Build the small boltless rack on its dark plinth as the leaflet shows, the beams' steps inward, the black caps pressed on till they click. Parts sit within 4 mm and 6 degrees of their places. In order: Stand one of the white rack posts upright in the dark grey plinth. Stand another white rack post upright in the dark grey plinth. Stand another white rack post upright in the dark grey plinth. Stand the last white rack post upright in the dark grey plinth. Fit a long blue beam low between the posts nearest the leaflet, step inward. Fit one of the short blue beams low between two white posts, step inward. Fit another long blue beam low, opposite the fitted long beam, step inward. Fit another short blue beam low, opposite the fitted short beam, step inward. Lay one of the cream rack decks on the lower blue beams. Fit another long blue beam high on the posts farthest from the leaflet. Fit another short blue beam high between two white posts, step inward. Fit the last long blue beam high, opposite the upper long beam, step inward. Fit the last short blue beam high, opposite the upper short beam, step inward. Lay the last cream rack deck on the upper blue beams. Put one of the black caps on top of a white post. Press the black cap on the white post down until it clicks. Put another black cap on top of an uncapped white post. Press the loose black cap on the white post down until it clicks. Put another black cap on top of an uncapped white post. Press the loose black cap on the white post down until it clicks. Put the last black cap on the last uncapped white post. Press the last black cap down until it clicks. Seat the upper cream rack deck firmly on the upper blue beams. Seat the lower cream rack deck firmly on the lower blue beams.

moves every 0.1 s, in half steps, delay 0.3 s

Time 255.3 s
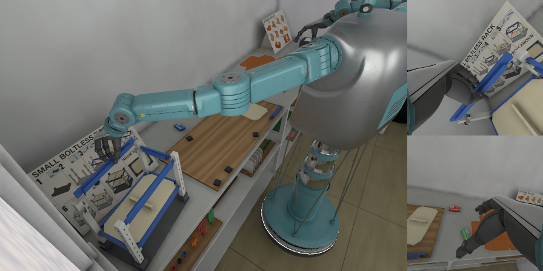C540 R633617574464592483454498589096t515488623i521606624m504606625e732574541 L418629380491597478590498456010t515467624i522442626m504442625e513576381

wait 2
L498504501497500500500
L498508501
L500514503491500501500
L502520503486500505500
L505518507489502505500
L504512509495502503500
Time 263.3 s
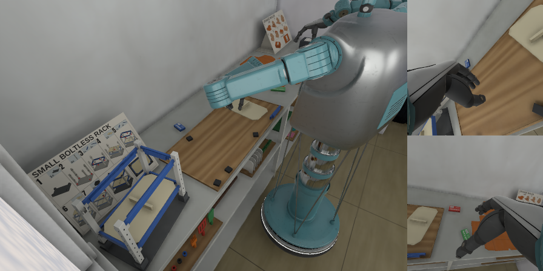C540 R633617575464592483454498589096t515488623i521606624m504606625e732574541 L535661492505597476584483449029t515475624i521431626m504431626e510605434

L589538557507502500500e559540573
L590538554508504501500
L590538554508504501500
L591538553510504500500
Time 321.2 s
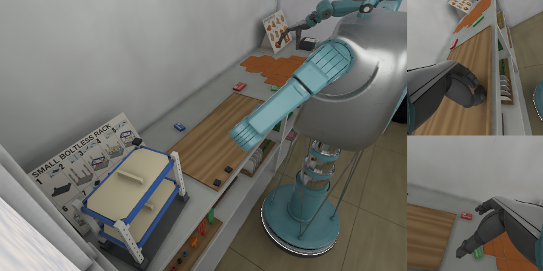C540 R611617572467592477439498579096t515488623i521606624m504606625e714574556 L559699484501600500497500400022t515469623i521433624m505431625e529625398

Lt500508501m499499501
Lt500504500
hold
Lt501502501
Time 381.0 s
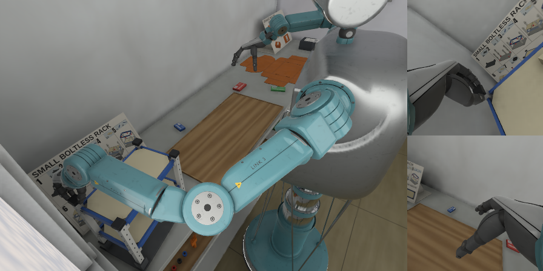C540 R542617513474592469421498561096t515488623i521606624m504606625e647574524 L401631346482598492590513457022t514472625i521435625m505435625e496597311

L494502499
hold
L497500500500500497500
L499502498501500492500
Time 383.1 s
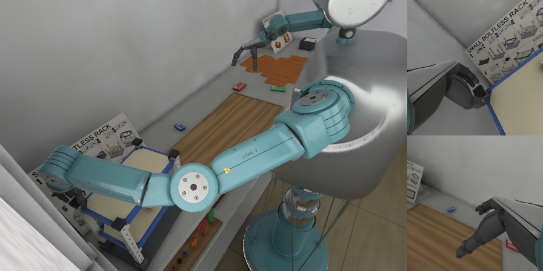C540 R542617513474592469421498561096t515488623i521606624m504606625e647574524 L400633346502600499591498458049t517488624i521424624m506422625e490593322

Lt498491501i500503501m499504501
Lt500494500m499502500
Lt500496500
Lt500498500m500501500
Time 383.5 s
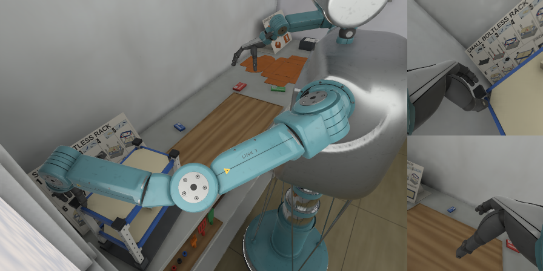C540 R542617513474592469421498561096t515488623i521606624m504606625e647574524 L400633346502600499591498458045t515484624i521424625m505423625e490593322

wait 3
L500494500
L500488500
L503486498501500502500
L508488494502500506500
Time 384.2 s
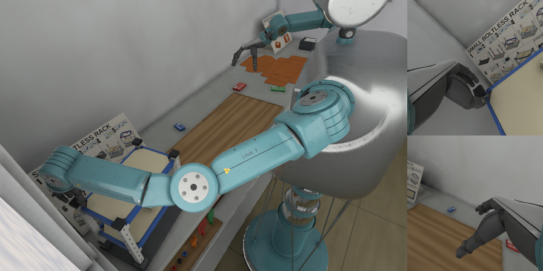C540 R542617513474592469421498561096t515488623i521606624m504606625e647574524 L400633346502600499591498458041t515480624i521425626m504425626e490593322

L517494490505500511500
L524498485509500516500e539510431
L527502486510500517500e544508430
L524502488508500514500
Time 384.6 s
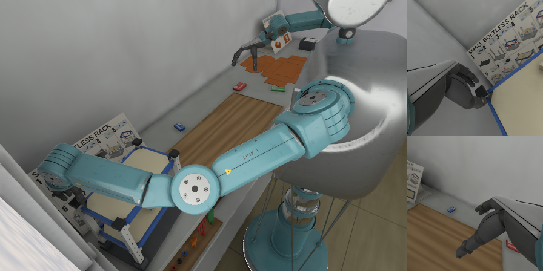C540 R542617513474592469421498561096t515488623i521606624m504606625e647574524 L401630345497600501591503458041t515480624i521425626m504425626e492594317

L515502494506500508500
L508502497503500505500
hold
hold
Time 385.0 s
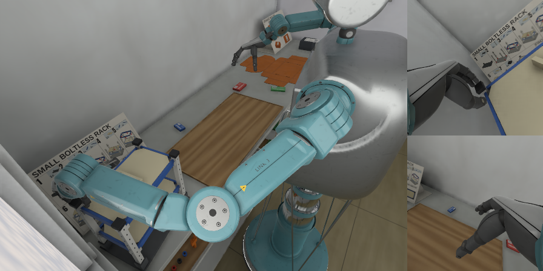C540 R542617513474592469421498561096t515488623i521606624m504606625e647574524 L405631343488599506590514458041t515480624i521425626m504425626e500595305

L502500499
hold
L500500500
hold
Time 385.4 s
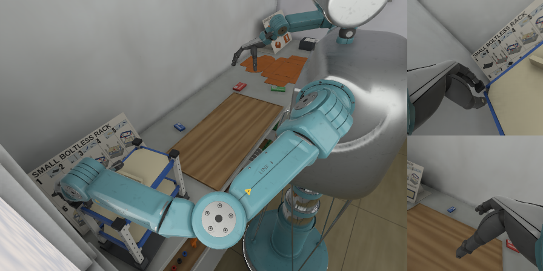C540 R542617513474592469421498561096t515488623i521606624m504606625e647574524 L406631342486599507590515458041t515480624i521425626m504425626e501595304

hold
L503508500
L503518500
L503520500
L503522500
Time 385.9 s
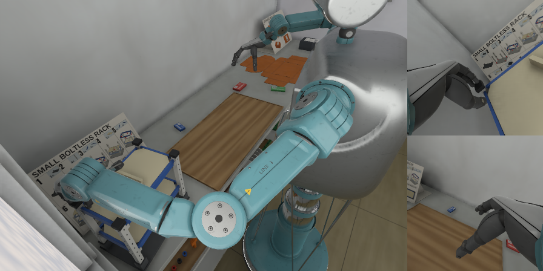C540 R542617513474592469421498561096t515488623i521606624m504606625e647574524 L406631343486599507590515458041t515480624i521425626m504425626e501596304

L502528499i500501500m500499500
L502534499
L503538500m499499502
L504542499i501503500
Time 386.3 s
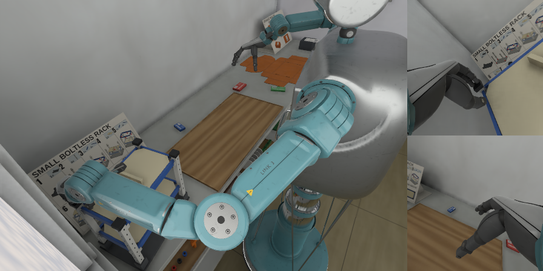C540 R543617513474592469421498561096t515488623i521606624m504606625e647574524 L406633343484598508589518459041t515480624i521424625m504425624e502596303

L503544498i501504500m499500503
L503542498i501505500m499500504
L502534499
L502524499i501505500m500500504
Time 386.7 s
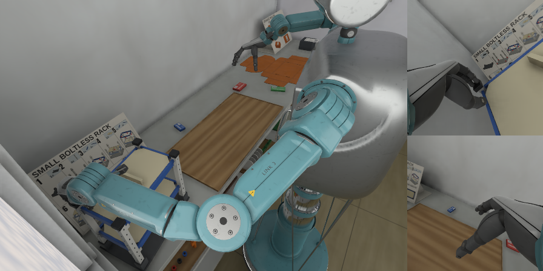C540 R543617513474592469421498561096t515488623i521606624m504606625e647574524 L406633343482598509589520459041t515480624i521424625m504425624e502597303

L502516499496502491500m500498504
L502508499i500499500m501497503
L502502499i499496500m501497501
L499498498m502497498
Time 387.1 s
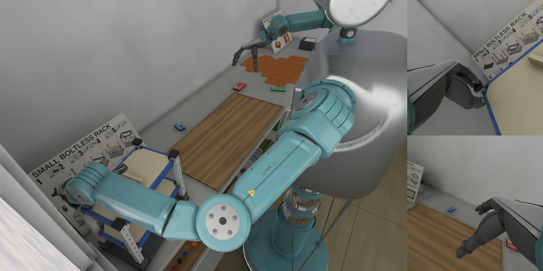C540 R543617513474592469421498561096t515488623i521606624m504606625e647574524 L406632343483598508589519458038t515480624i522429625m504425627e502596303

L497496500m501497496
L498492501
Lm499501498
L500498500499498498500m499503501
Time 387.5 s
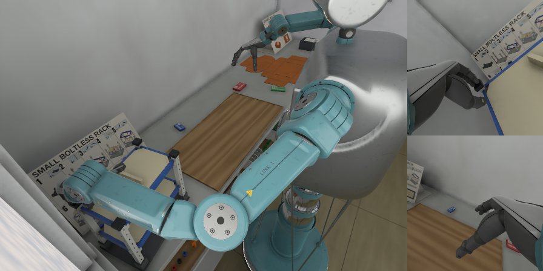C540 R542617513474592469421498561096t515488623i521606624m504606625e647574524 L406632342485599507589516458041t515480624i521426625m505423626e501596304

hold
hold
hold
hold
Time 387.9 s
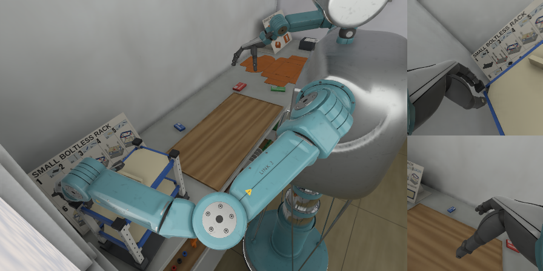C540 R542617513474592469421498561096t515488623i521606624m504606625e647574524 L406631342486599506590515459040t515480624i521425625m504424625e501596304

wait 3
L502474503500498503500t500495500i500505500m500505500
L506450505497498507500
L511438512493502515500t500495500i500505500m500505500
L514442520487510519500t500495499i500503499m500502499
L515444524484520519500t501485496i500510497m500505498
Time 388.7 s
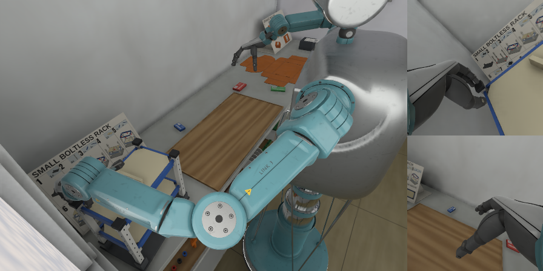C540 R542617513474592469421498561096t515488623i521606624m504606625e647574524 L406628343485599506590516459036t515478624i521427625m504427625e501594303

L516444526483530517500t500496499i500503499m500502499
L517448524482534513500t501490498i500507499m500504500
L518452526483534510500t499508502i500495502m500499501
L522458528485534506500
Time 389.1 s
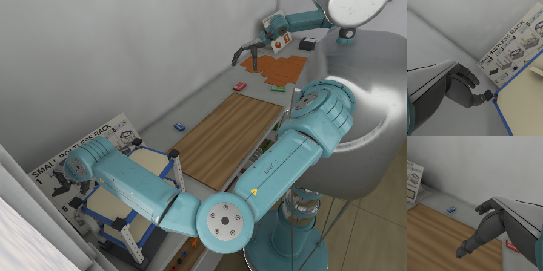C540 R542617513474592469421498561096t515488623i521606624m504606625e647574524 L409615347473596499583523449019t516468623i521435624m504432624e502590300

L524462530483536504500
L525470529485538503500
L526478526486538500500
L526488523487536499500
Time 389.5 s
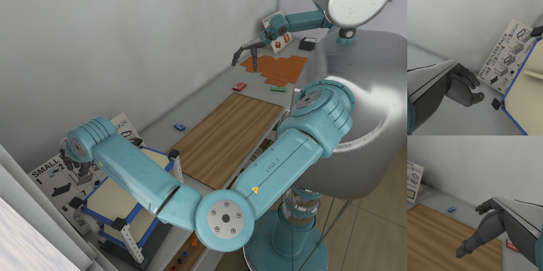C540 R542617513474592469421498561096t515488623i521606624m504606625e647574524 L413605352465594495566520427025t515472624i521433625m504432625e501588301

L527496525486536498500
L529504524488538496500
L529510521489538495500
L527518518491538494500
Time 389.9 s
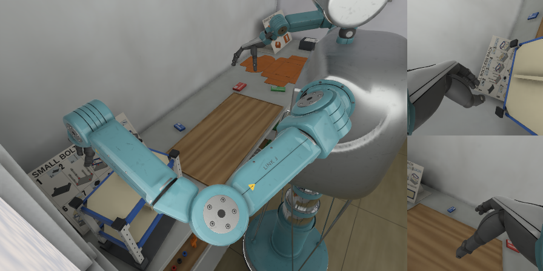C540 R542617513474592469421498561096t515488623i521606624m504606625e647574524 L418601357463593495543512411027t515474624i521432625m504432625e499587304

L526524516491538491500
L526530516491538491500
L525536514494538492500
L521540512494538492500
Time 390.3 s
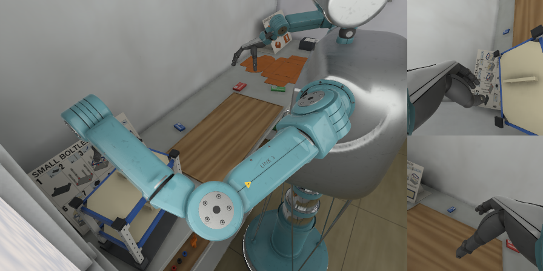C540 R542617513474592469421498561096t515488623i521606624m504606625e647574524 L424604362465594498517504402027t515474624i521432625m504432625e497588306

L519542509496538491500
L517544510497538490500
L516546508497536490500
L512544506499532491500
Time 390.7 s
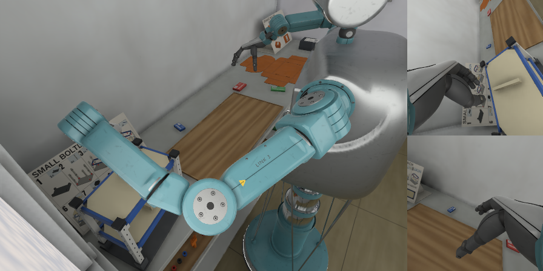C540 R542617513474592469421498561096t515488623i521606624m504606625e647574524 L429611365470595502489499401027t515474624i521432625m504432625e495591310

L508538504499528491500
L504528502498522494500
L502520503499516496500
L501512502
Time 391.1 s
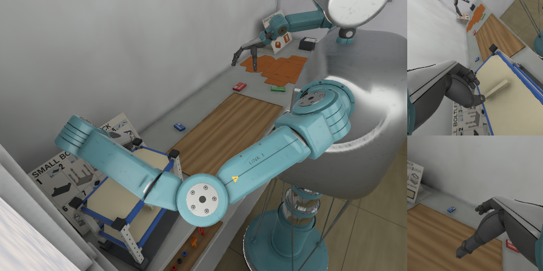C540 R542617513474592469421498561096t515488623i521606624m504606625e647574524 L432621366478597508465500406027t515474624i521432625m504432625e492593316

L500506500
L500502500500502500500
hold
hold
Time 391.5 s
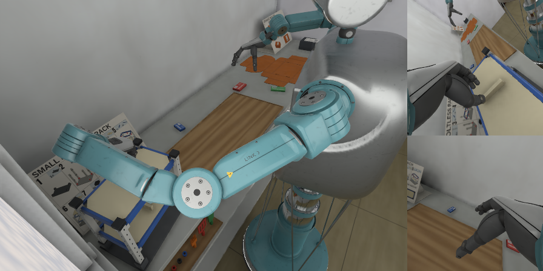C540 R542617513474592469421498561096t515488623i521606624m504606625e647574524 L433625367482598509456500410027t515474624i521432625m504432625e491594319

hold
L500516500
L501534502
L500544503
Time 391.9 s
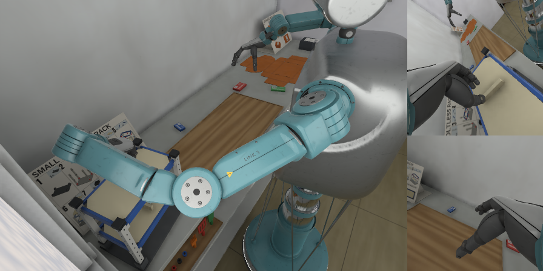C540 R542617513474592469421498561096t515488623i521606624m504606625e647574524 L433625367482598510455501411027t515474624i521432625m504432625e491594319

L500540503
L500532500
L500522500
L500512500
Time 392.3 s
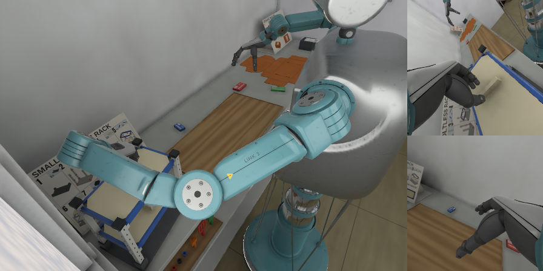C540 R542617513474592469421498561096t515488623i521606624m504606625e647574524 L433631368482598510455501411027t515474624i521432625m504432625e492597319

L500506500
hold
L500502500
hold
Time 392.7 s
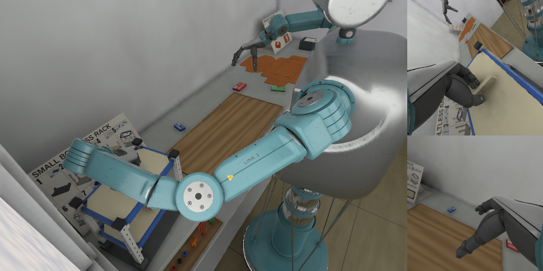C540 R542617513474592469421498561096t515488623i521606624m504606625e647574524 L433636368482598510455501411027t515474624i521432625m504432625e492598319

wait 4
Lt500489500i500511500m500512500
hold
Li500511500
hold
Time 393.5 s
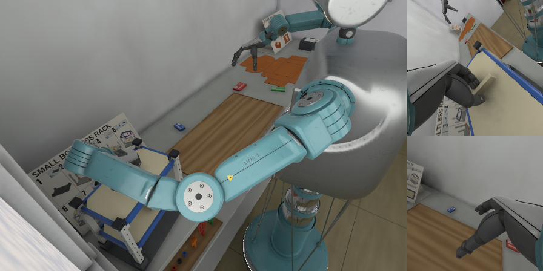C540 R542617513474592469421498561096t515488623i521606624m504606625e647574524 L433636368482598510455501411025t515473624i521433626m504434625e492598319

Lt501497500m500503500
Lt501495499i500504499m499505500
Lt501493499i500505499m499506500
Lt501492498i500506498m499506499
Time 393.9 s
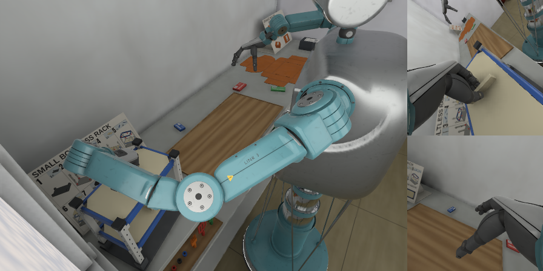C540 R542617513474592469421498561096t515488623i521606624m504606625e647574524 L433636368482598510455501411008t515465625i521443626m504443625e492598319

Lt502490497i500506497m500506497
Lt502488496i500506497m501505495
hold
hold
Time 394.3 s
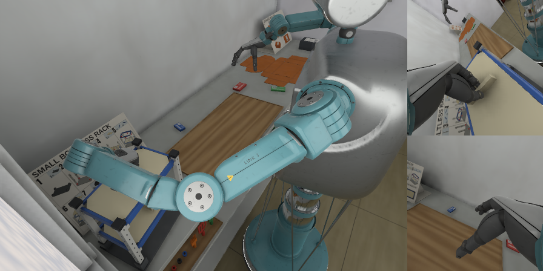C540 R542617513474592469421498561096t515488623i521606624m504606625e647574524 L433636368482598510455501411006t515465625i521445625m503445627e492598319

hold
hold
L500498500500498500500
L500496503500496500500
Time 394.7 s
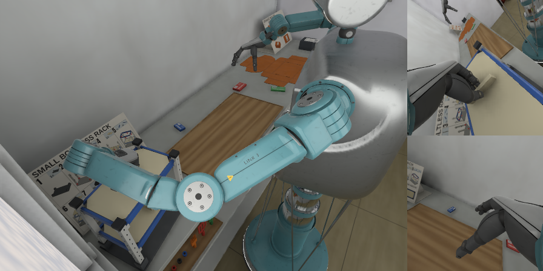C540 R542617513474592469421498561096t515488623i521606624m504606625e647574524 L433636368482598510455500411005t515464625i522444625m504444625e492598319

L500496503501494502500e502494489
L500498500501494502500
L500498500500496500500
hold
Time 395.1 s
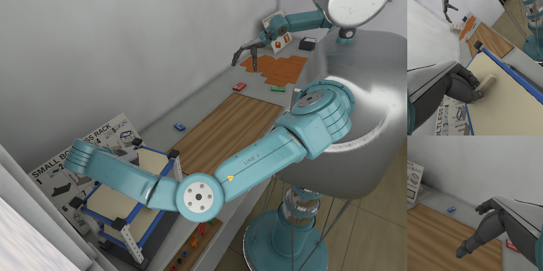C540 R542617513474592469421498561096t515488623i521606624m504606625e647574524 L433636368482598509457500410005t515465625i522444625m504444625e493598318

L500500500
hold
hold
L500500500
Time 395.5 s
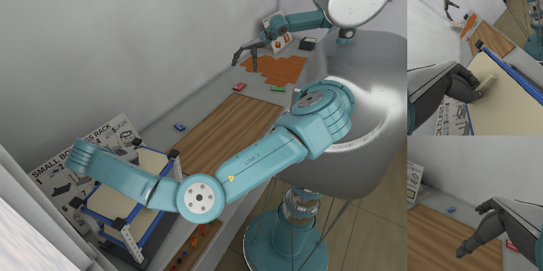C540 R542617513474592469421498561096t515488623i521606624m504606625e647574524 L433636368481598509459500409005t515465625i522444625m504444625e493598318

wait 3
Lt500510500i500489500m500489500
Lt500516499m500488499
Lt500518498i499489500m500488498
Lt499507500m500495500
Lt500496500i500501500m500501501
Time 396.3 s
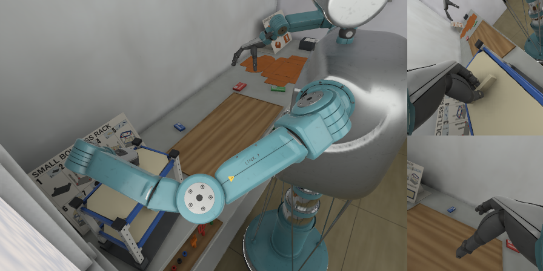C540 R542617513474592469421498561096t515488623i521606624m504606625e647574524 L433636368481598509459500409018t515470624i522438625m504437624e493598318

Lt500491501i500503500m500504502
Lt500492500
Li500502500
hold
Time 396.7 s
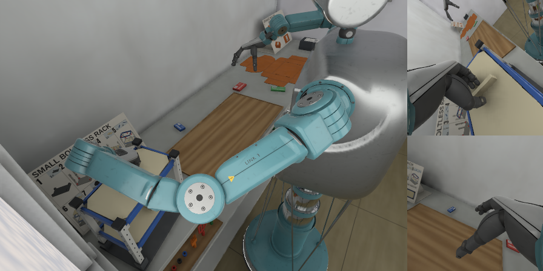C540 R542617513474592469421498561096t515488623i521606624m504606625e647574524 L433636368481598509459500409028t515477624i521434625m504433624e493598318

hold
L500474497500504500500t500504500i500496500m501496500
L500450497498506501500
L503440498497496502500
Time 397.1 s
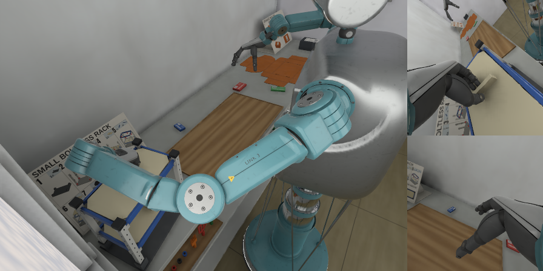C540 R542617513474592469421498561096t515488623i521606624m504606625e647574524 L433636368481598509459500409019t515471624i521436625m504436625e493598318

L509446499493482500500
L510468500490472500500
L514490502490466503500
L529504496490466510500
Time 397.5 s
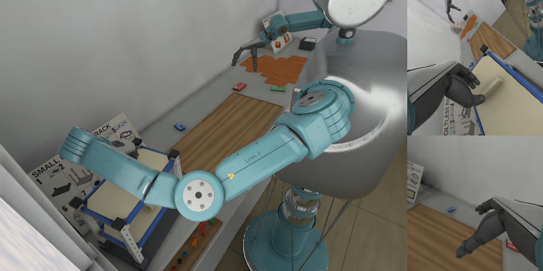C540 R542617513474592469421498561096t515488623i521606624m504606625e647574524 L434625367480598505462497407027t515474624i521432625m505432625e492594316

L548506488490468517500
L560508484490474524500
L564512484491478529500
L564518484492482530500
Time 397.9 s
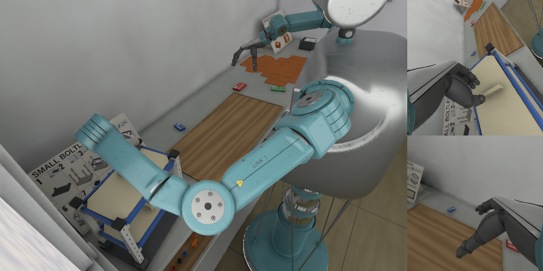C540 R542617513474592469421498561096t515488623i521606624m504606625e647574524 L439624366474596492486488402027t515475624i521432625m505432625e499593305

L566522483493486532500
L566532483493490535500
L563542485493492535500
L555550488494496533500
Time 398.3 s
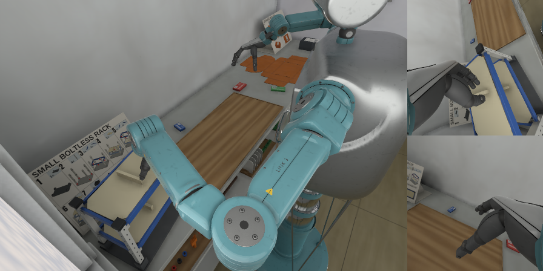C540 R542617513474592469421498561096t515488623i521606624m504606625e647574524 L452627361455587480504480402027t515475624i521432625m505432625e512580289

L546554489497500534500
L535562490499502533500
L523568494501504533500
L510576497504504534500
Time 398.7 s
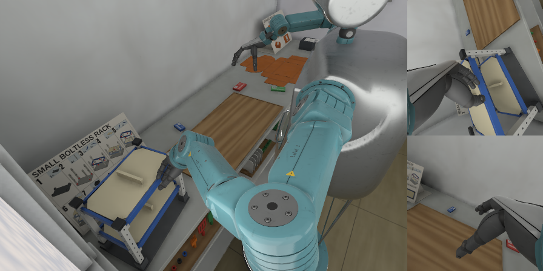C540 R542617513474592469421498561096t515488623i521606624m504606625e647574524 L463637358436572475513477403027t515475624i521432625m505432625e519568285

L497584500508506536500
L486584498511508536500
L480576492513510535500
L476560490514514530500
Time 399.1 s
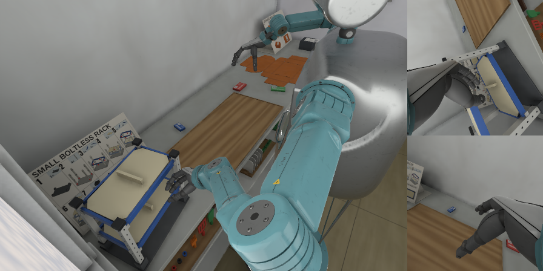C540 R542617513474592469421498561096t515488623i521606624m504606625e647574524 L465652357420556479515484402027t515475624i521432625m505432625e517578286

L471542494515518521500
L470528499511520512500
L475518503508516504500
L482510503504512502500
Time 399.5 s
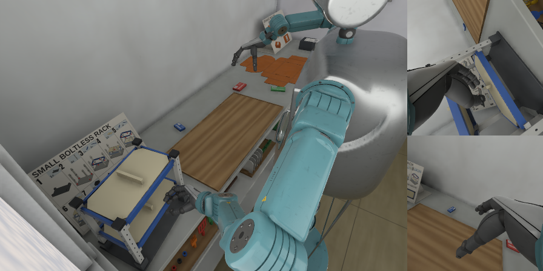C540 R542617513474592469421498561096t515488623i521606624m504606625e647574524 L460665356409539491508496400027t515475624i521432625m505432625e517591288

L491504501
L496502501
L498500501502500499500
hold
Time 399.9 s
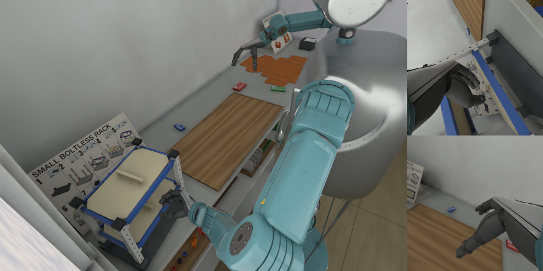C540 R542617513474592469421498561096t515488623i521606624m504606625e647574524 L456668357407537501499500400027t515475624i521432625m505432625e517593288

hold
L480506509
L459510519500502500500
L445514526
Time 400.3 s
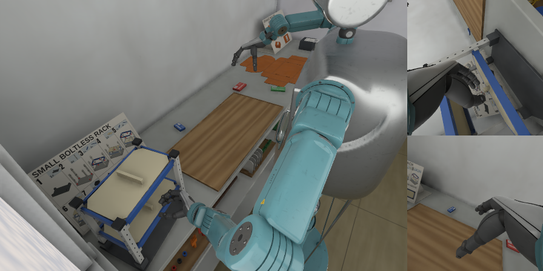C540 R542617513474592469421498561096t515488623i521606624m504606625e647574524 L456668357407538501499500400027t515475624i521432625m505432625e517593288

L444514528e482534527
L448514527e481532528
L454514525
L466512517
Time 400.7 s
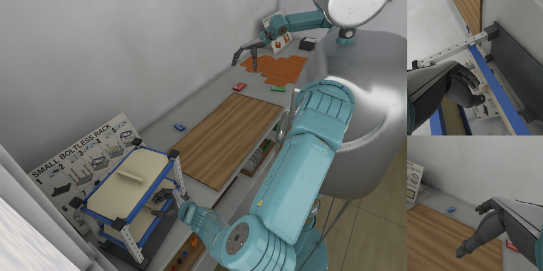C540 R542617513474592469421498561096t515488623i521606624m504606625e647574524 L446670362407538502498500400027t515475624i521432625m505432625e515599292

L475506513
L486504508
L492502503
hold
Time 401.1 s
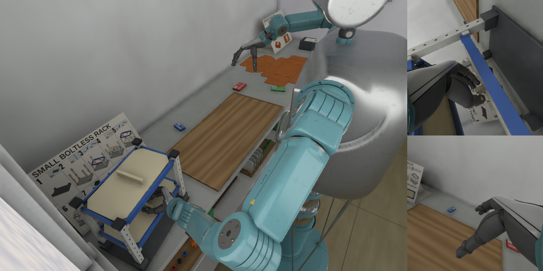C540 R542617513474592469421498561096t515488623i521606624m504606625e647574524 L438673366407538502498500400027t515475624i521432625m505432625e512604297

L498500501
hold
hold
hold
hold
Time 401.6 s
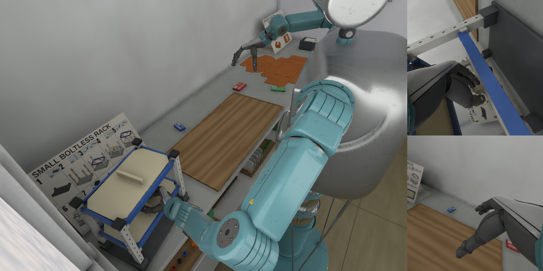C540 R542617513474592469421498561096t515488623i521606624m504606625e647574524 L437673366407538502498500400027t515475624i521432625m505432625e512605297

hold
Lt500489500i500510500m500510500
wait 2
Lt500494500
Lt501492500m499506499
Lt501490499i499501500m499508498
Lt502488498i499502500m499510497
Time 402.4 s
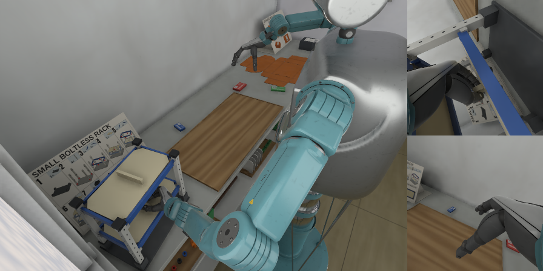C540 R542617513474592469421498561096t515488623i521606624m504606625e647574524 L437673366407538502498500400011t515466624i521441625m505439626e512605297

Lt503486496i499503500m501513495
Lt504485494i499505499m502514493
Lt504487495i500505499
hold
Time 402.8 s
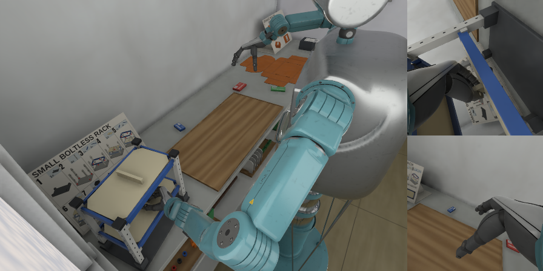C540 R542617513474592469421498561096t515488623i521606624m504606625e647574524 L437673366407538503497500400010t514465626i521441626m503439627e512605297

hold
hold
hold
Lt500509500i500491500m500493500
